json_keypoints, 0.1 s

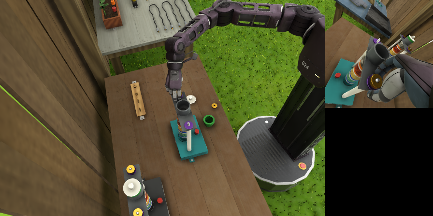R 607 -186 294, -1 0 -100, 52 85 -1, 38, tips 13 13 105, 20 64 105, 5 65 105, -8 34 55, -18 33 50. Base. Camera 826 369 1099, -13 -54 -83, -91 39 -10
{"arm": {"points": [607.6, -185.8, 414.5, 591.5, -211.0, 294.7, 621.8, -161.2, 294.3], "thumb": [12.7, 13.5, 104.7], "index": [19.6, 64.3, 105.3], "middle": [5.4, 64.5, 105.2], "ring": [-8.0, 34.2, 55.5], "little": [-18.3, 33.0, 49.6]}, "base": [0.0, 0.0, 0.000]}

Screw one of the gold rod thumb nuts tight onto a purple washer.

{"arm": {"points": [606.7, -183.4, 414.9, 594.3, -210.6, 295.0, 619.5, -157.6, 294.8], "thumb": [12.8, 13.6, 104.7], "ring": [-8.0, 34.3, 54.9], "little": [-18.1, 32.4, 49.7]}}
